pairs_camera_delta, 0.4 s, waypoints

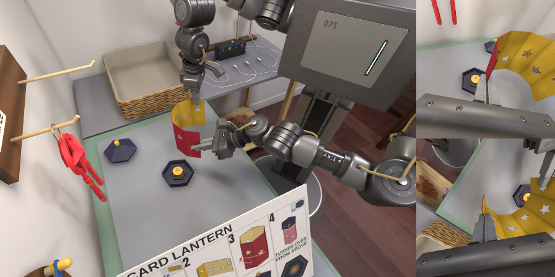R -41 -133 769, 2 66 75, -19 74 -64, 1. L -33 26 712, -85 22 48, 16 -75 64, 1. Base. Camera 717, -1 -65 -76

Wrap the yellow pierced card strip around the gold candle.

R: position x=+8 y=+40 z=-27 rotation rx=+0.6 ry=+20.7 rz=+24.6 grip=-1 | L: position x=-13 y=+12 z=-3 rotation rx=-0.4 ry=-2.9 rz=-3.7 grip=-1 | base forward=+0 left=+0 turn_left=+0.0
